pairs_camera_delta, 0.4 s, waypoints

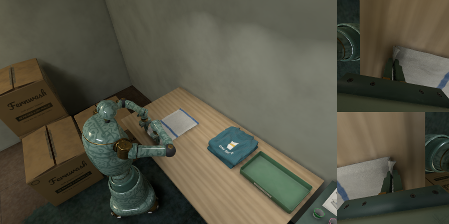R -89 265 1797, 5 77 63, -81 40 -42, 5. L -208 166 1933, 5 77 63, 82 -40 42, 5. Base. Camera 1428, -14 -73 -67

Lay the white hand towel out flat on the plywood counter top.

R: position x=-1 y=+18 z=+13 rotation rx=-3.4 ry=-3.1 rz=+4.0 grip=-1 | L: position x=-1 y=+20 z=+13 rotation rx=-3.5 ry=-2.7 rz=+3.7 grip=-1 | base forward=+0 left=+0 turn_left=+0.0
